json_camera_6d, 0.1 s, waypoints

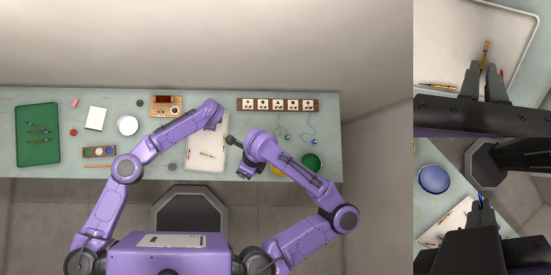R 125 122 920, -11 49 87, -47 74 -48, 5. L 13 -63 1145, -1 13 99, 7 -99 13, 15. Base. Camera 1169, 1 -13 -99
{"right": {"position": [0.125, 0.122, 0.920], "rotation": [0.875, 0.460, -0.151, -0.472, 0.742, -0.476], "gripper": 0.005}, "left": {"position": [0.013, -0.063, 1.145], "rotation": [-0.997, -0.076, -0.001, 0.075, -0.989, 0.129], "gripper": 0.015}, "base": [0.000, 0.000, 0.000]}

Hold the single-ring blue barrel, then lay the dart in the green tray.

{"right": {"position": [0.124, 0.122, 0.920], "rotation": [0.873, 0.464, -0.149, -0.475, 0.741, -0.475], "gripper": 0.000}, "left": {"position": [0.013, -0.061, 1.169], "rotation": [-0.997, -0.077, -0.001, 0.076, -0.989, 0.125], "gripper": 0.015}, "base": [0.000, 0.000, 0.000]}
